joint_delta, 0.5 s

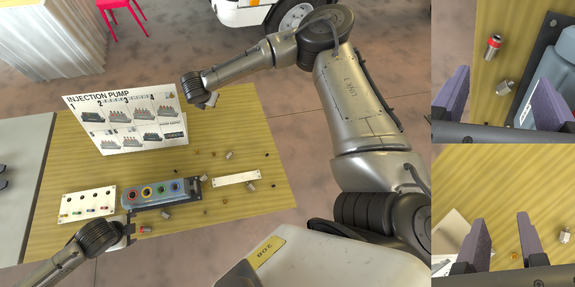R joints 96 36 -116 103 67 -86 -49, 553 -240 267, 24 -42 -87, -86 -51 0, 33. L joints 74 61 -116 129 57 -65 -36, 326 271 128, 0 -1 -100, 92 -39 0, 71. Torso joints 442. Base. Camera 207 -32 786, 31 -21 -93, -57 -82 0

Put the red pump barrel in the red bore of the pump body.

R501500500500501499500500 L452472439404435597362500 T499 B500500500
